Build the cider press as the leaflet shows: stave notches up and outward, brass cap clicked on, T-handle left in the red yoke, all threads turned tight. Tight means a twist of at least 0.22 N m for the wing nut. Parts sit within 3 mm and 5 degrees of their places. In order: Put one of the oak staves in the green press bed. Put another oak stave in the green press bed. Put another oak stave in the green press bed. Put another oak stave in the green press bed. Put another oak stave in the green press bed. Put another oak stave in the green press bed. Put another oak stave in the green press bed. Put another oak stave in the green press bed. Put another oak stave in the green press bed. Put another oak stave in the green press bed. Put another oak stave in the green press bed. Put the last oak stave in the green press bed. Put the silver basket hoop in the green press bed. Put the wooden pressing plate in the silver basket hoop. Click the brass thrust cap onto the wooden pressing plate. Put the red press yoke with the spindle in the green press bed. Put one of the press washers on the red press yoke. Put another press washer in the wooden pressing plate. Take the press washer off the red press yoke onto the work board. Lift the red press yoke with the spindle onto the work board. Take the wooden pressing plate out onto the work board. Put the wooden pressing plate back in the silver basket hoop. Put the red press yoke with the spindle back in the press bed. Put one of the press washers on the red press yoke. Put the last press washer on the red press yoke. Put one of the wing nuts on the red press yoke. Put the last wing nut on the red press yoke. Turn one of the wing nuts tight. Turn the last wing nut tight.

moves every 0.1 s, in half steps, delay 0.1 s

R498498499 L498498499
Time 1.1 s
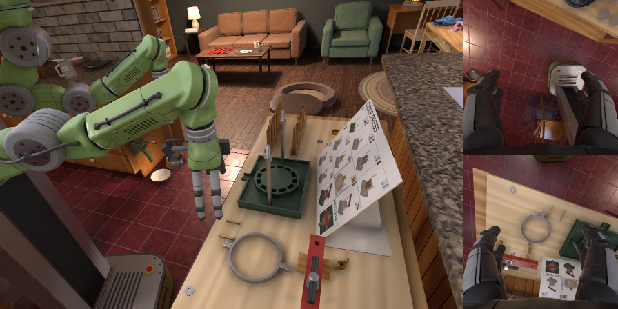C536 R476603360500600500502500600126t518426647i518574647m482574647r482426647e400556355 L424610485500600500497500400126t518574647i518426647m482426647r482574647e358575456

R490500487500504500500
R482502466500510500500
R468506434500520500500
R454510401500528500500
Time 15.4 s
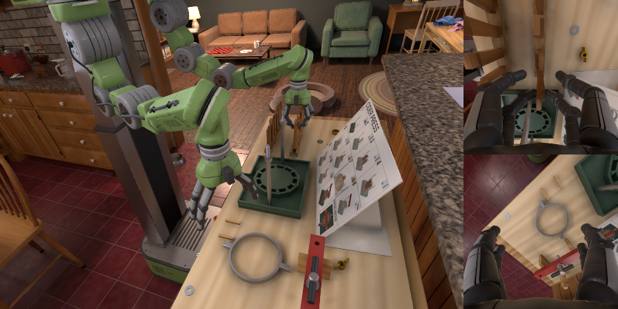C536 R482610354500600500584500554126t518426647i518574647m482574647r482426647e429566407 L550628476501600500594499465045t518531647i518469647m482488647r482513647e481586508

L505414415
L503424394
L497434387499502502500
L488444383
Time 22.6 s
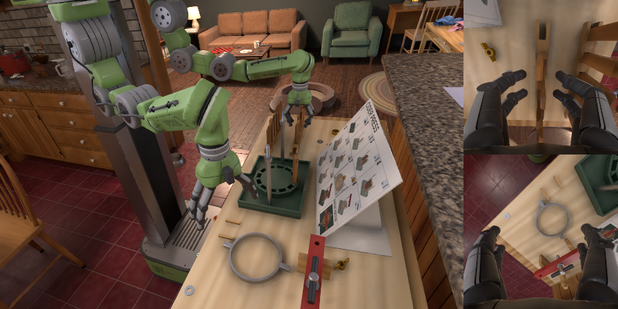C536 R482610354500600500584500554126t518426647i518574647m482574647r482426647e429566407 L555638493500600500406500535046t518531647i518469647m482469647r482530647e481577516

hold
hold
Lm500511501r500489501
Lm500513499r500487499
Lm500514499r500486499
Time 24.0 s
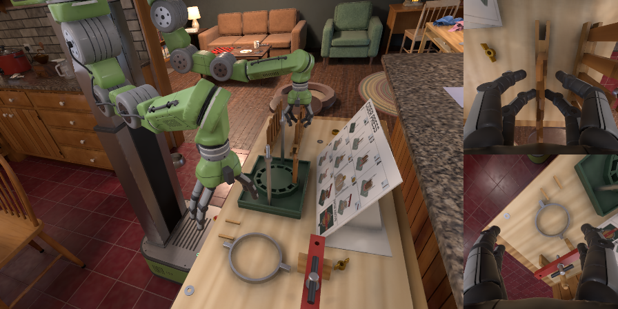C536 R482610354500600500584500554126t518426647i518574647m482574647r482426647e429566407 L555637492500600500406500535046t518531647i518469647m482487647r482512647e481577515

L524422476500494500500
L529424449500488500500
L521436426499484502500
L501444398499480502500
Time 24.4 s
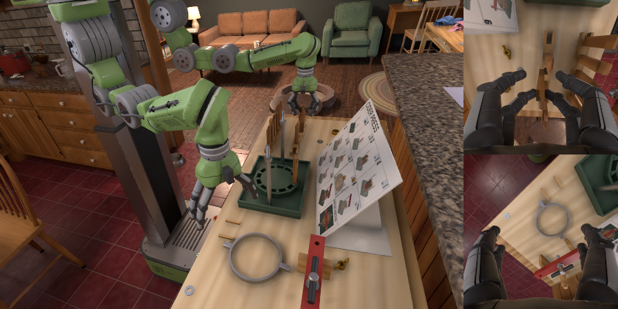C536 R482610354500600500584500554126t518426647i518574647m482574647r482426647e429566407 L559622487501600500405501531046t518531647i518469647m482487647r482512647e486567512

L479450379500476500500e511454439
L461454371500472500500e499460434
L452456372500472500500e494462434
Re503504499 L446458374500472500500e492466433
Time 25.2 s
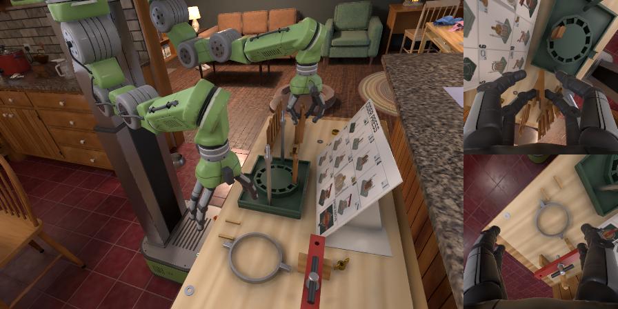C536 R482610354500600500584500554126t518426647i518574647m482574647r482426647e429566407 L546604438500600501400500495046t518531647i518469647m482487647r482512647e486550486

L466478433498484499500
L481488468
L492494492
hold
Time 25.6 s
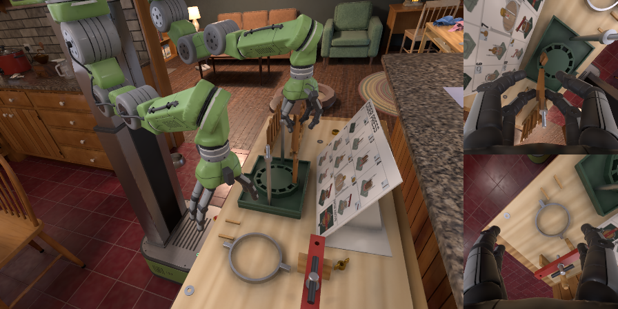C536 R482610354500600500584500554126t518426647i518574647m482574647r482426647e429566407 L539600422500600501401500484046t518531647i518469647m482487647r482512647e485542478

hold
hold
L498498504
L498502504
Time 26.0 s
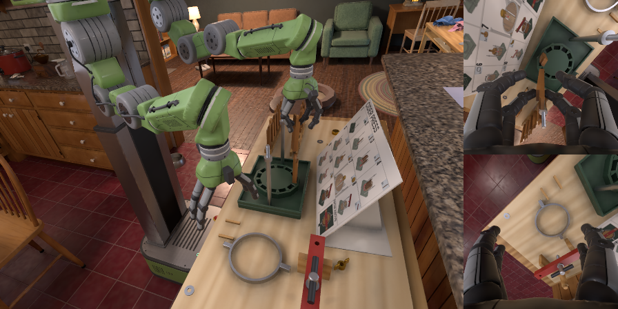C536 R482610354500600500584500554126t518426647i518574647m482574647r482426647e429566407 L539600422500600500401500484046t518531647i518469647m482487647r482512647e485542478

Re503498497 L499522506500498500500e504526500
L503550508
L503580508
L504596506
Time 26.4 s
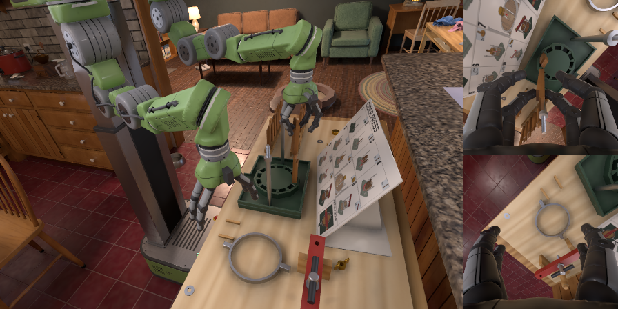C536 R482610354500600500584500554126t518426647i518574647m482574647r482426647e429566407 L539605423500600500401500483046t518531647i518469647m482487647r482512647e485547478

L500598504
L498584504499500497500
L498560504
L497546503
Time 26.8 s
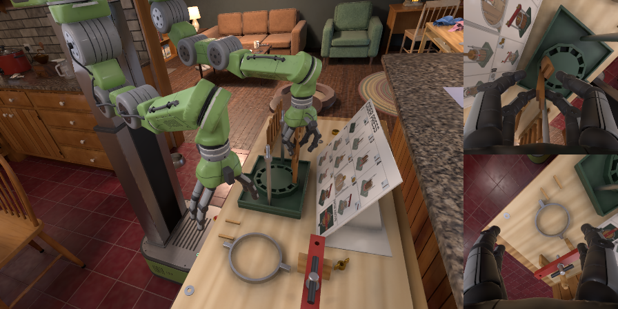C536 R482610354500600500584500554126t518426647i518574647m482574647r482426647e429566407 L540623423499600501401499483046t518531647i518469647m482487647r482512647e485556478

L498534504
L498532504
L498520504
hold
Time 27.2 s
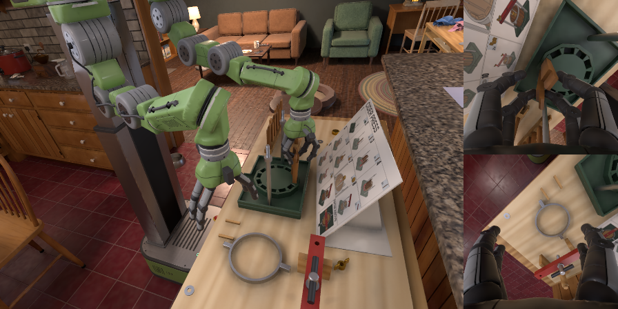C536 R482610354500600500584500554126t518426647i518574647m482574647r482426647e429566407 L540632423500600500401500483046t518531647i518469647m482487647r482512647e485559478

hold
hold
Lm500510496r500489496
L500498504m500504499r500496499
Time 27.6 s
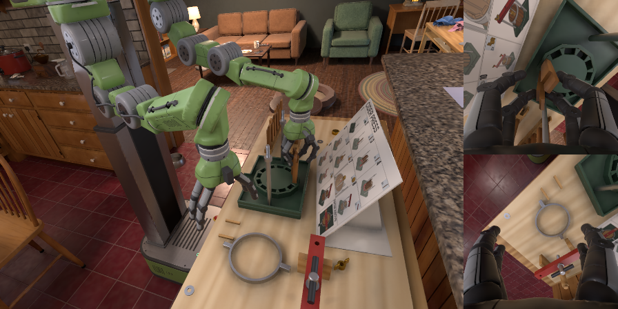C536 R482610354500600500584500554126t518426647i518574647m482574647r482426647e429566407 L539633423500600500401500483046t518531647i518469647m482488647r482513647e485560478

Lt500501500i500499500m500499500r500501500
L498494504t500502500i500498500m500498500
L498474504t500503500i500497500m500498500r500501500
L498450504t500503500i500497500m500497500r500501499
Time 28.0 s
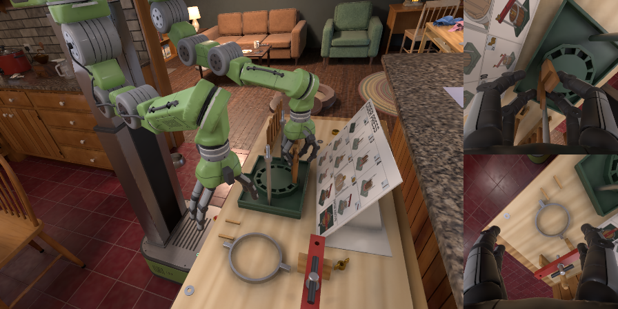C536 R482610354500600500584500554126t518426647i518574647m482574647r482426647e429566407 L540632423500600500401500483048t518532647i518468647m482486647r482515647e485560478

L494424513t500504500i500495500m500494500r500505499
L490414528500496500500t500502500i500498500m500489500r500512499
L482412560500490500500t500499500i500501500m500485500r500515500
L473420591501484503500t500497500i500503500r500511500
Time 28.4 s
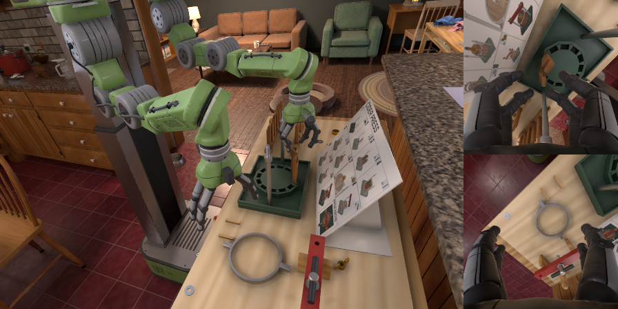C536 R482610354500600500584500554126t518426647i518574647m482574647r482426647e429566407 L539617426501600500402501481055t518536647i518464647m482478647r482523646e484556480

L464436615501478503500t500496500i500504500
L460454626501474503500t500497500
L460478626501470503500
L468496617503464503500
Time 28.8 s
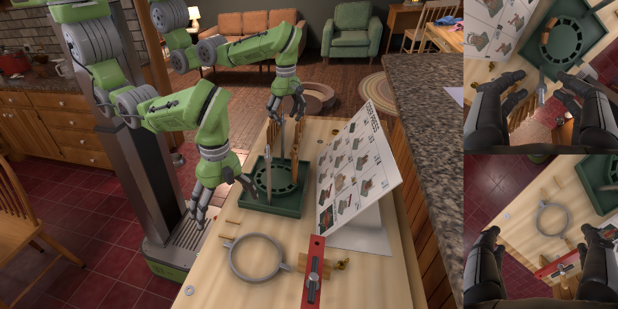C536 R482610354500600500584500554126t518426647i518574647m482574647r482426647e429566407 L532605449502600499406501466047t518532647i518468647m482469647r482531647e474556496

L494514602502458505500i500501500
L527526593502450505500
L563542585501440503500
L586556577502434501500
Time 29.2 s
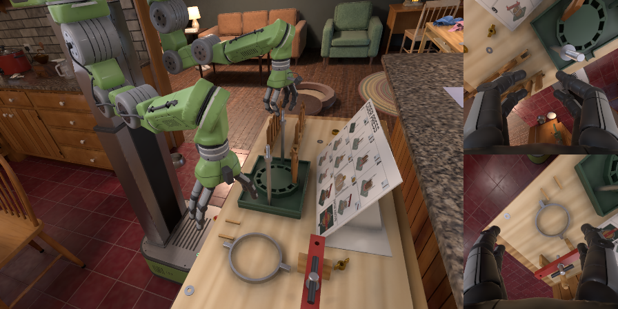C536 R482610354500600500584500554126t518426647i518574647m482574647r482426647e429566407 L534608469500600499421499439046t518531647i518469647m482469647r482531647e468558508

L596570569502432501500
L593576561500436500500
L570582544501452498500
L544586528500470496500
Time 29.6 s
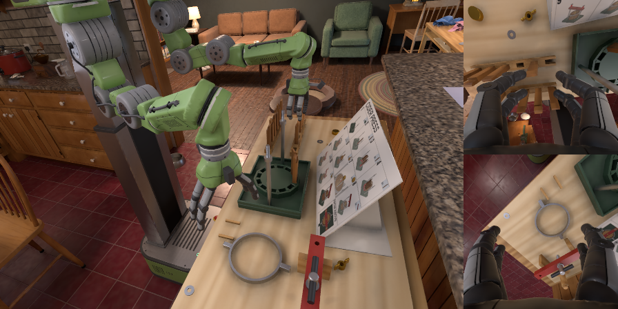C536 R483610354500600500584500554126t518426647i518574647m482574647r482426647e429566407 L553623482498600499456498410046t518531647i518469647m482469647r482531647e480560511

L520580515500486496500
L504564506
L498538499
hold
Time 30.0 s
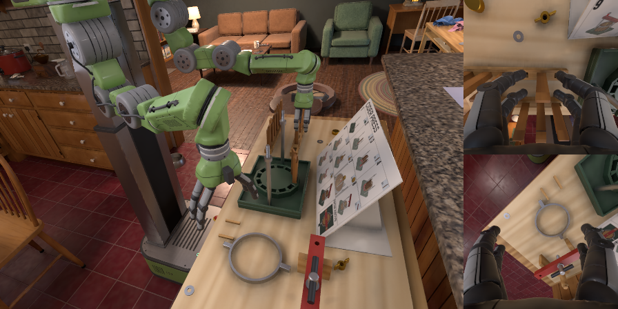C536 R482610354500600500584500554126t518426647i518574647m482574647r482426647e429566407 L557638484499600499465499406046t518531647i518469647m482469647r482531647e485565511

hold
hold
L497496501501500498500
L497494501
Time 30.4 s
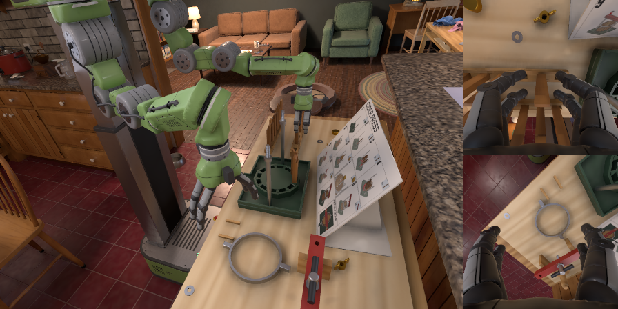C536 R482610354500600500584500554126t518426647i518574647m482574647r482426647e429566407 L557639484500600499465499406046t518531647i518469647m482469647r482531647e485567511

L495494502e499506497
Le501506498
L497498501
hold
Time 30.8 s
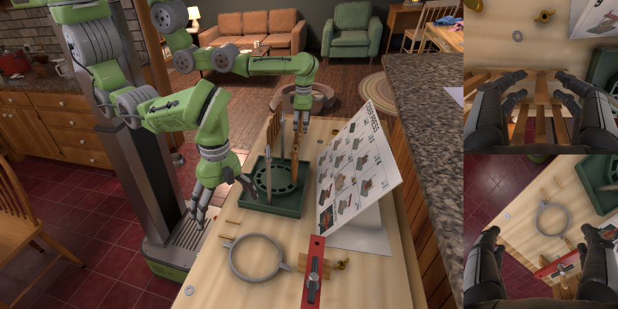C536 R482610354500600500584500554126t518426647i518574647m482574647r482426647e429566407 L557638484500600500465500406046t518531647i518469647m482469647r482531647e484568511

Lm500508500r500492500
Lm500514499r500487500
Lm500514499r500487500
Lm500514498r500487499
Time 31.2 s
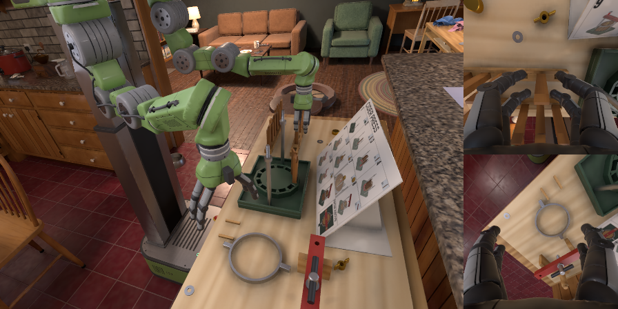C536 R482610354500600500584500554126t518426647i518574647m482574647r482426647e429566407 L557638484500600500465500406046t518531647i518469647m482478647r482523647e484567511

Lm500514498r500486498
Lm500514497r500485496
Lm500514496
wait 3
L497476501e501500498
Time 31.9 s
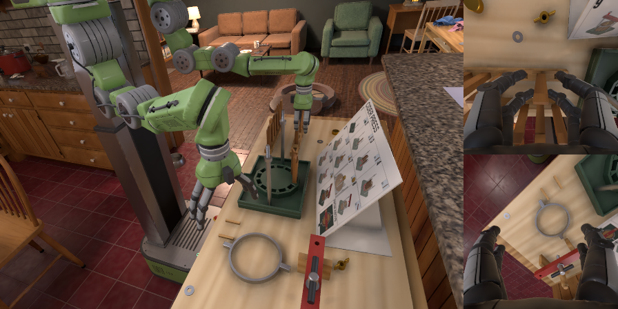C536 R482610354500600500584500554126t518426647i518574647m482574647r482426647e429566407 L557638484500600500465500406046t518531647i518469647m482483648r482518648e484567511

L498450499
Re503498499 L497424488500508500500e502480495
Re503494499 L492412473500520500500e506478485
Re503494499 L487408444500540500500e511474470
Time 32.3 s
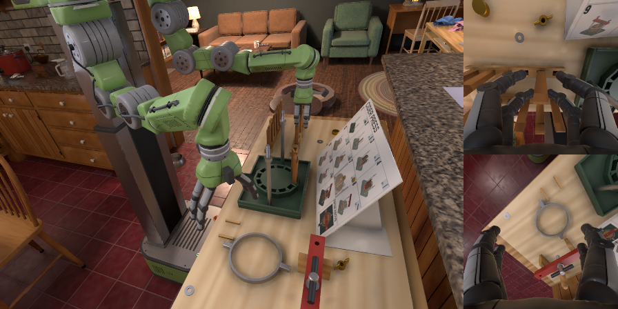C536 R482610354500600500584500554126t518426647i518574647m482574647r482426647e429566407 L557630483500600500463500407046t518531647i518469647m482483648r482518648e484565511

L484412417500558500500e515462456
L482418396502572501500e518454444
L477426387502578501500e518454438
L469434386499580502500e512456438
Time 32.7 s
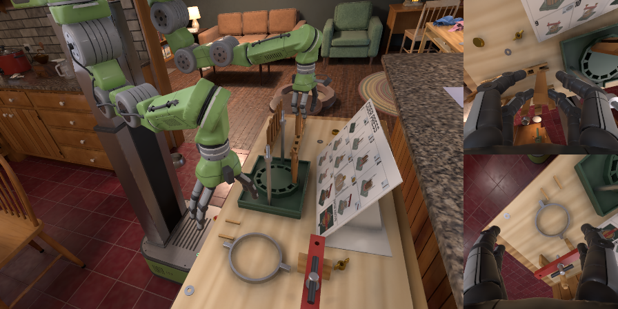C536 R482609354500600500584500554126t518426647i518574647m482574647r482426647e429565407 L554612467501600500432501427046t518531647i518469647m482483648r482518648e485559503

Re503498499 L463440390499580502500e505464439
L449456403500580500500
L433472418500580500500
L417486441498578499500
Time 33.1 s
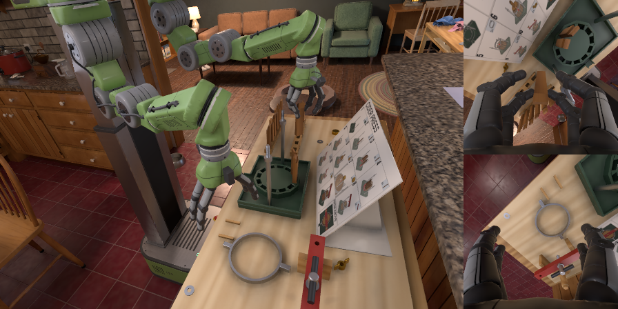C536 R482610354500600500584500554126t518426647i518574647m482574647r482426647e429565407 L546600445500600501403500475046t518531647i518469647m482483648r482518648e485552491

L410496462497574501500
L421504485499558502500
L444502497499540502500
L472502503501520503500
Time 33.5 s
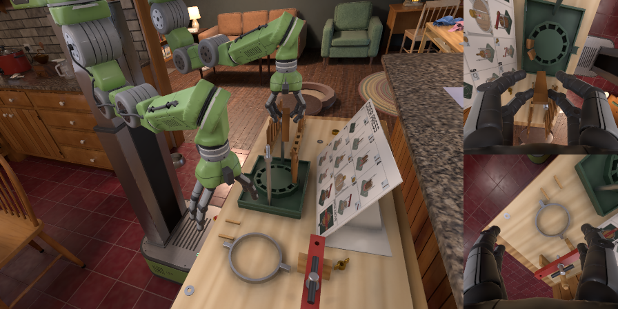C536 R482610354500600500584500554126t518426647i518574647m482574647r482426647e429565407 L530599435501600500403501526046t518531647i518469647m482483648r482518648e476555488

L489502504
hold
hold
hold
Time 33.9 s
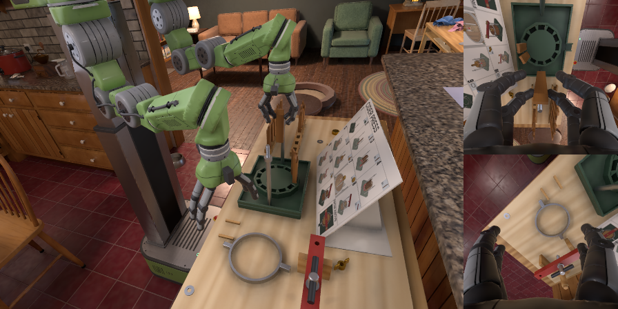C536 R482610354500600500584500554126t518426647i518574647m482574647r482426647e429565407 L526600435500600500406500535046t518531647i518469647m482483648r482518648e474556489

hold
L498498505
L498498505
hold
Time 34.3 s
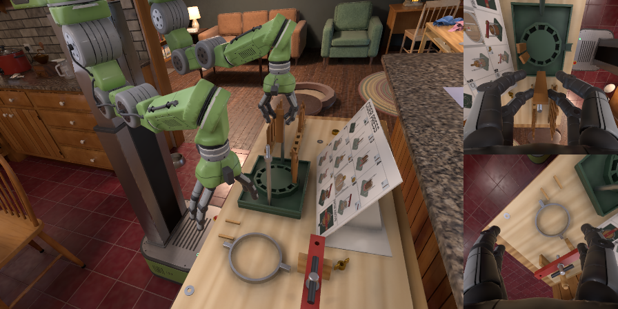C536 R482610354500600500584500554126t518426647i518574647m482574647r482426647e429565407 L526599436500600500406500534046t518531647i518469647m482483648r482518648e474556489

hold
L500524500498500499500
L501552498499502497500
L500582500
